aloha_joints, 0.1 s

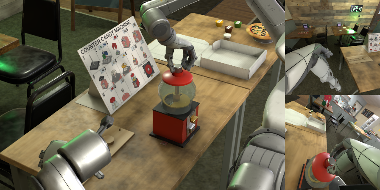R joints 118 54 -114 93 -68 106 -16, 541 -239 297, 2 -3 -100, -44 -90 2, 35, tips 14 25 134, 25 76 135, 7 76 135, -12 77 131. L joints -3 78 43 105 -78 86 -148, 443 450 392, 8 -54 -84, -99 -14 0, 104, tips 9 10 133, 25 -112 135, 6 -113 135, -11 -113 131. Torso joints 656. Base. Camera -109 1046 1092, 45 -71 -54, -85 -53 0
[-0.048, 1.363, 0.751, 1.825, -1.365, 1.493, -2.582, 1.00, 0.009, 0.010, 0.133, 0.025, -0.112, 0.135, 0.006, -0.113, 0.135, -0.011, -0.113, 0.131, 2.058, 0.940, -1.995, 1.615, -1.193, 1.851, -0.276, 0.34, 0.014, 0.025, 0.134, 0.025, 0.076, 0.135, 0.007, 0.076, 0.135, -0.012, 0.077, 0.131, 0.656, 0.000, 0.000, 0.000]

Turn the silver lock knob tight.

[-0.047, 1.364, 0.753, 1.825, -1.364, 1.494, -2.581, 1.00, 0.009, 0.010, 0.133, 0.025, -0.112, 0.135, 0.006, -0.113, 0.135, -0.011, -0.113, 0.131, 2.112, 1.004, -1.954, 1.814, -1.436, 1.743, -0.590, 0.34, 0.014, 0.025, 0.134, 0.025, 0.076, 0.135, 0.007, 0.077, 0.135, -0.012, 0.077, 0.131, 0.655, 0.000, 0.000, 0.000]
